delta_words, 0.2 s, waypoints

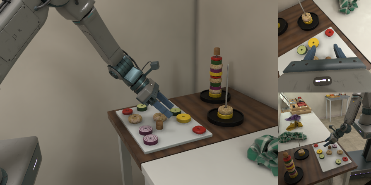R 79 413 878, 70 71 -11, -15 0 -99, 61. Camera 494, -2 36 93, 100 6 0

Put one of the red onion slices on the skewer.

R left 49 down 4 near 15 tipnear 1 cw 6
